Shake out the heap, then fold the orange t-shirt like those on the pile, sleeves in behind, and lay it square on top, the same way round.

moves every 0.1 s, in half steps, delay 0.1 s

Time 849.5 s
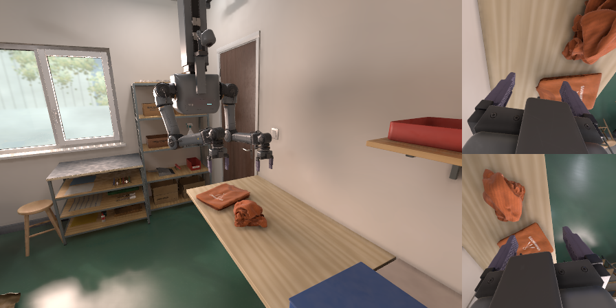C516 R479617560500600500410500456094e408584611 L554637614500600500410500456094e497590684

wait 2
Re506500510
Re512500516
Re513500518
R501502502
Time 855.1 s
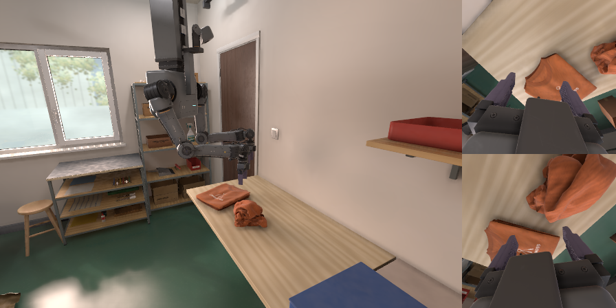C516 R516649592500600500469500405094e434584559 L533637660500600500469500405094e443590668

R489502493501514502500
R483506487500522500500
R481510484500528500500
R478516483500530500500
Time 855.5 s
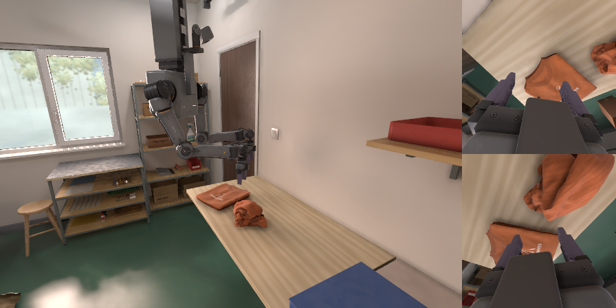C516 R514649591500600500459500409075e431585558 L533637660500600500469500405094e443590668

R480518486500532500500
R481522488500532500500
R483526487500530500500
R485530488500530500500
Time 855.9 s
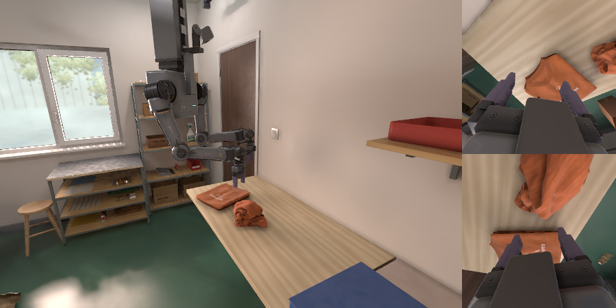C516 R509653587500600500439500421075e426586557 L533637660500600500469500405094e443590668

R487534489500530500500
R488536491500530500500e495502489
R490538492499532498500
R493538493499532498500
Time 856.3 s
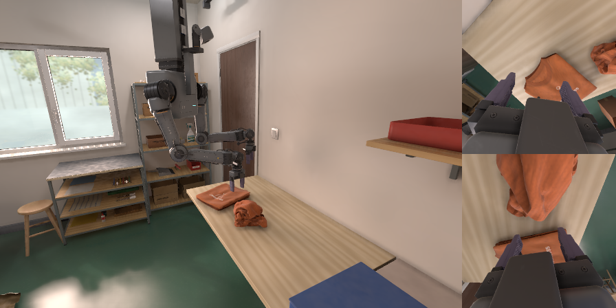C516 R506661585500600500422500437075e423587555 L533637660500600500469500405094e443590668

R493540497500530500500
R494542499500530500500
R499544498500526500500
R500550500502514499500
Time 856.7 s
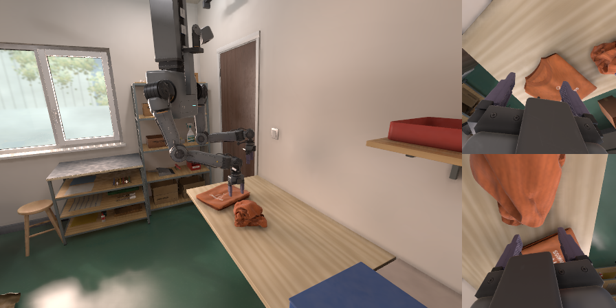C516 R505670584500600500409500458075e424587555 L533637660500600500469500405094e443590668

R500558500502504499500
R499570498
R500570500e547482508
R501554502e543482509
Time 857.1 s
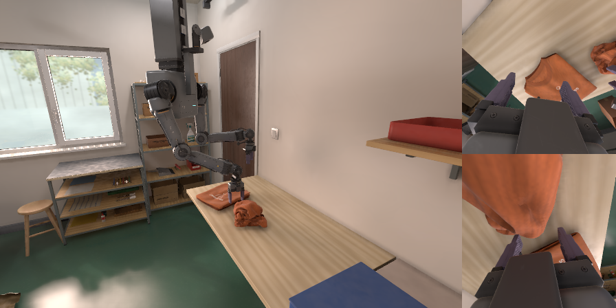C516 R504683584500600500407500464075e429586557 L533637660500600500469500405094e443590668

R500536500e530488510
R498518501
hold
hold
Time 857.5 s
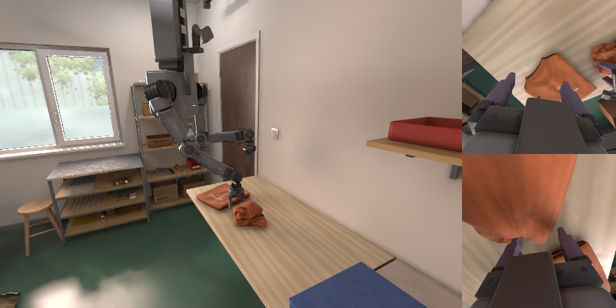C516 R504692584500600500407500463075e436583559 L533637660500600500469500405094e443590668

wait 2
R500500500500500500460
R500500500500500500460
R500500500500500500460
R500500500500500500460
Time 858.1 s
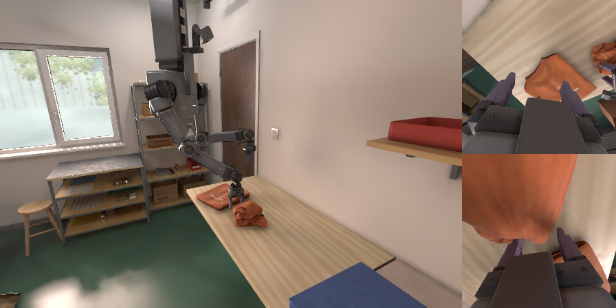C516 R504691584500600500407500463064e436583559 L533637660500600500469500405094e443590668

R500500500500500500490
R500500500500500500490
R500500500500500500490
R500500500500500500490
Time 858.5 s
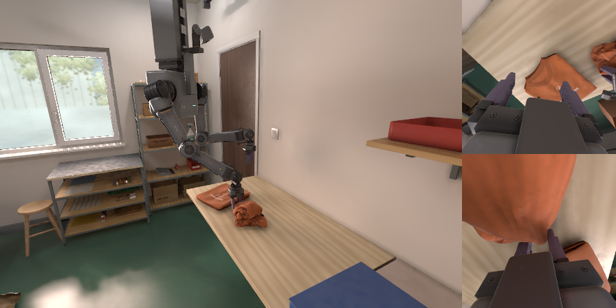C516 R504691584500600500407500463036e436583559 L533637660500600500469500405094e443590668

R500500500500500500490
R500500500500500500490
R500500500500500500490
R500500500500500500490
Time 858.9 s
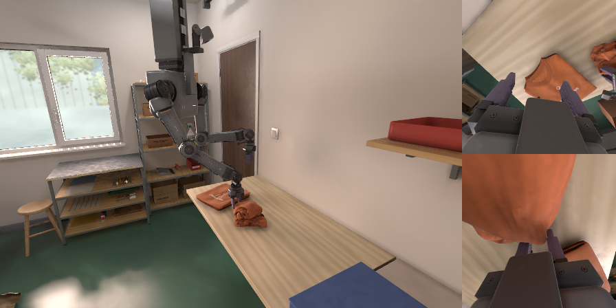C516 R504691584500600500407500463033e436583559 L533637660500600500469500405094e443590668

R500500500500500500490
R500500500500500500490
R500500500500500500491
R500500500500500500490
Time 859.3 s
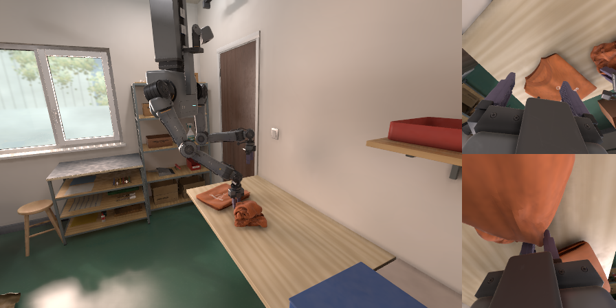C516 R504691584500600500407500463023e436583559 L533637660500600500469500405094e443590668

R500500500500500500490
R500500500500500500490
R500500500500500500495
R500500500500500500493
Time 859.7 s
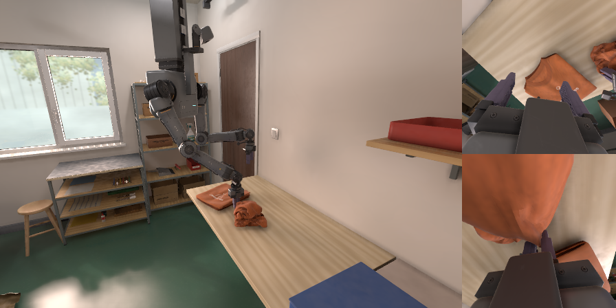C516 R504691584500600500407500463014e436583559 L533637660500600500469500405094e443590668

R500500500500500500493
hold
hold
hold
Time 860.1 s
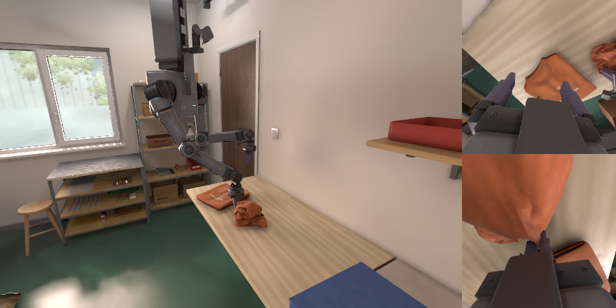C516 R504691584500600500407500463008e436583559 L533637660500600500469500405094e443590668

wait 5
Re510496489
Re518492480
Re524490478
R500500500e527490479
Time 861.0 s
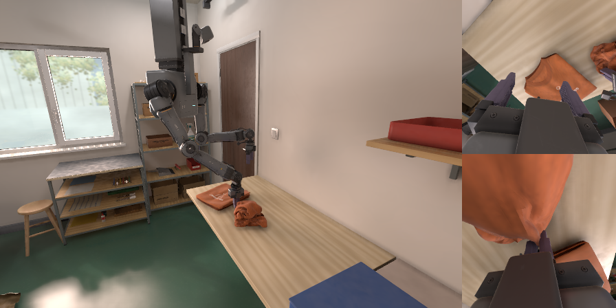C516 R505691584500600500407500463008e438582557 L533637660500600500469500405094e443590668

Re531486481
Re534484486
Re534482491
Re533480496
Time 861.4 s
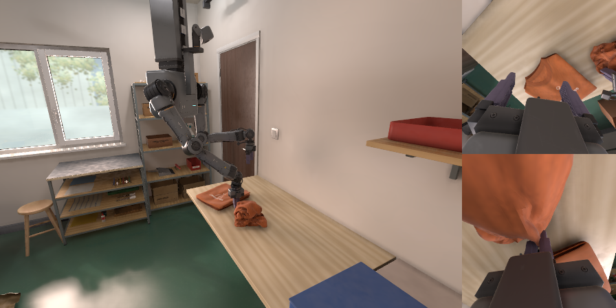C516 R504692584500600500407500463008e444579553 L533637660500600500469500405094e443590668

R502492499e524484490
R504472495501494502500e508496471
R509448488501486502500e494502452
R514422480500480500500e492500441
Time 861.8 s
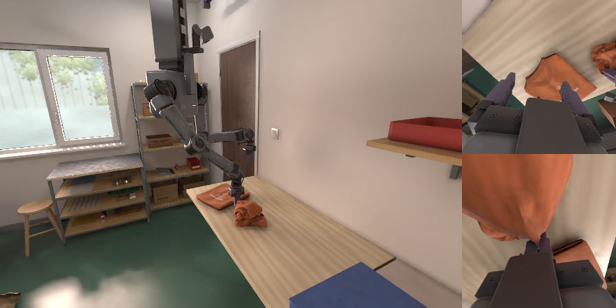C516 R505687583500600500408500460008e449576549 L533637660500600500469500405094e443590668

R517404478500474500500
R519400477500472500500
R520400476498474501500
R520400476498474501500
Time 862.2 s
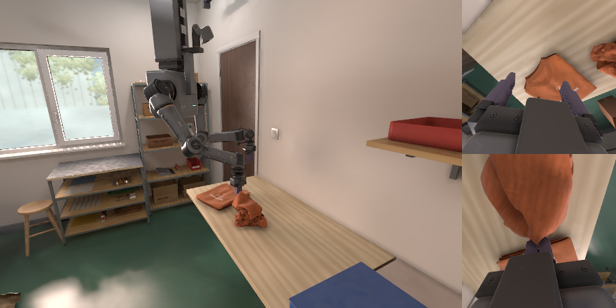C516 R509667578501600500417501444008e447576537 L533637660500600500469500405094e443590668

R520406479501474502500e526480484
R519416481501476502500e540466478
R518422484500480500500e566434450
R519420481500480500500e583398428
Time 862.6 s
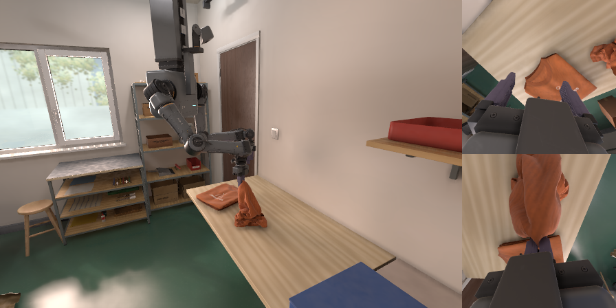C516 R513647574501600500429501430008e452571532 L533637660500600500469500405094e443590668

R517412471498476501500e578382429
R518406468495474496500e554394439
R520406471494476487500e532412445
R524406471494476483500e521414447
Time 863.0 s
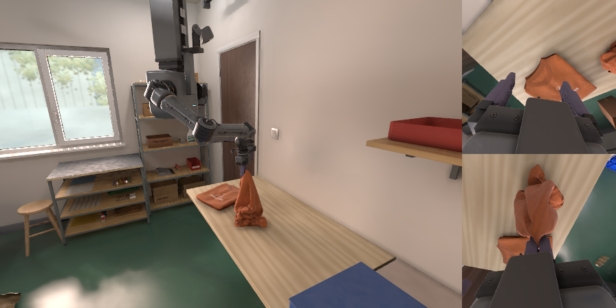C516 R517628568505600498442501418008e466549517 L533637660500600500469500405094e443590668

R528406469493476481500e518404449
R530406468494476478500e513396452
R530408468495476480500e505392455
R528408469493476481500e500392462
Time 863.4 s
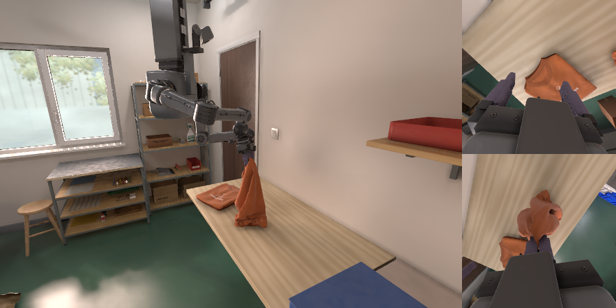C516 R522607561521598496459505409008e470529505 L533637660500600500469500405094e443590668

R528408469493476481500e491406466
R525410468495476480500e476430461
R525408468494476478500
R524406471492476479500
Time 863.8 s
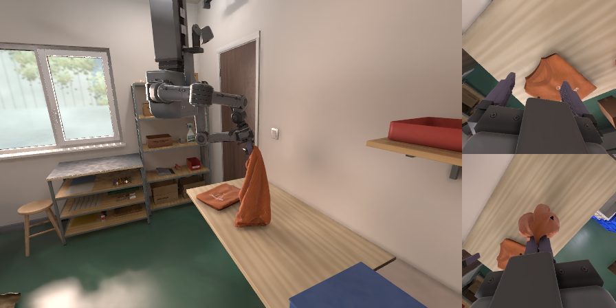C516 R528587554536593496477505403008e468509496 L533637660500600500469500405094e443590668

R524406474492476479500
R522406475494476478500
R520404476494476478500e457460465
R518402480495480480500e457460468
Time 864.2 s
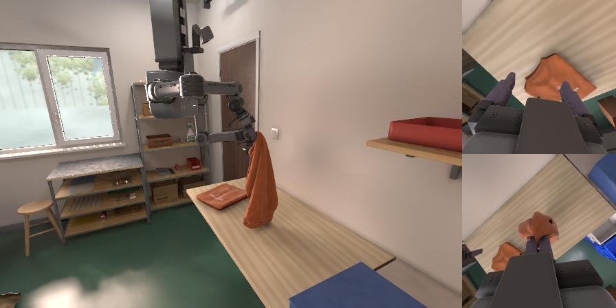C516 R533567548551586499495502400008e460500488 L533637660500600500469500405094e443590668

R517400482498484478500e456466471
R514400484501488478500
R514398484503490477500
R514398484504490476500
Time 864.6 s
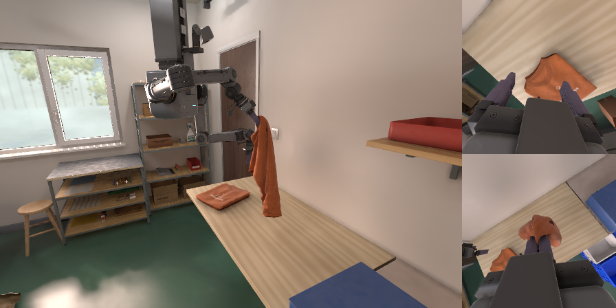C516 R536544544564576505507501400008e450492482 L533637660500600500469500405094e443590668

R511396484505490478500
R512394485504490479500
R511396487503490477500
R509394488504492476500
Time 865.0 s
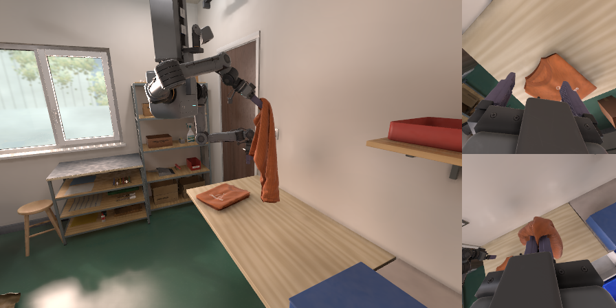C516 R539522541575564513515502401008e441489477 L533637660500600500469500405094e443590668

R509392488504492476500
R509392488504490476500
R507390489504490476500e471486492
R504390491503490477500e475482494
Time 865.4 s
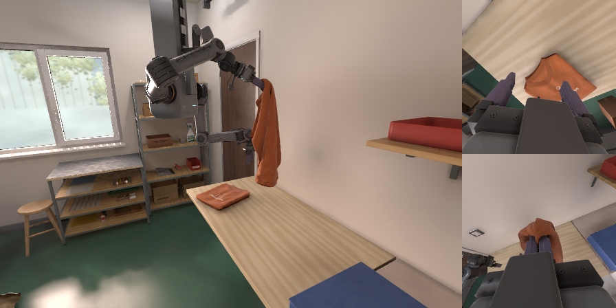C516 R541498538584550520522501402008e434487474 L533637660500600500469500405094e443590668

R503390493503490477500e482484497
R503408493505492481500e487490498
R501434494503494486500e490494499
R501462497502496492500
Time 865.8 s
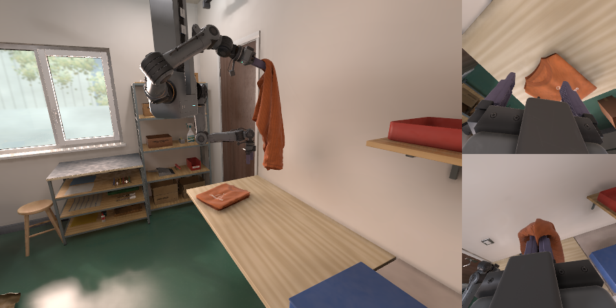C516 R541477537589537526528500404008e430484474 L533637660500600500469500405094e443590668

hold
hold
hold
hold
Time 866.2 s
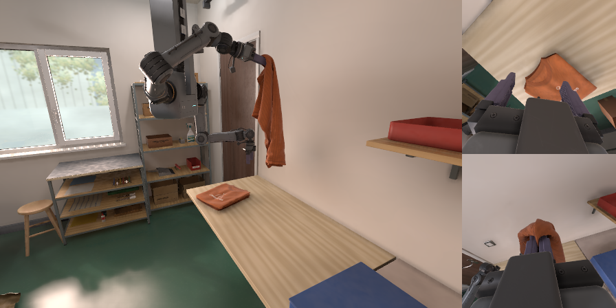C516 R541473536590535528530500404008e430483474 L533637660500600500469500405094e443590668

hold
hold
hold
hold
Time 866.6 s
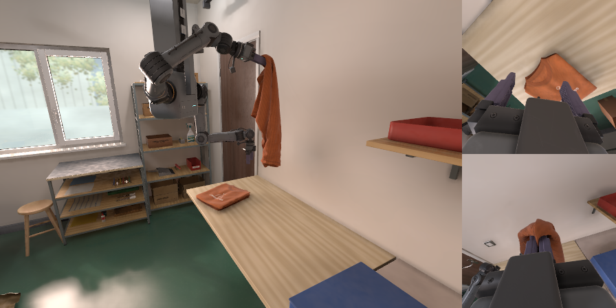C516 R541474536590535528529500404008e430483474 L533637660500600500469500405094e443590668

hold
hold
hold
hold
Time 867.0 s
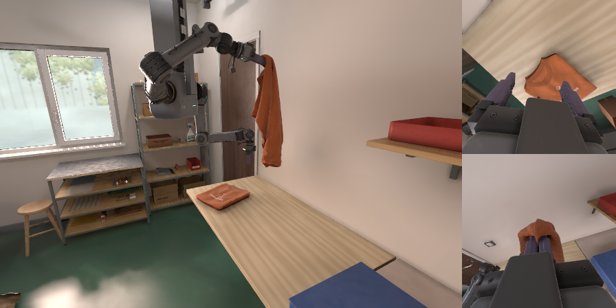C516 R541474536590535528529500404008e430483474 L533637660500600500469500405094e443590668

hold
hold
hold
hold
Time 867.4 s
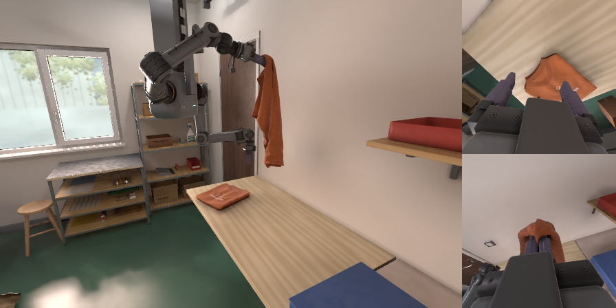C516 R541474536590535528529500404008e430483474 L533637660500600500469500405094e443590668

hold
hold
hold
hold
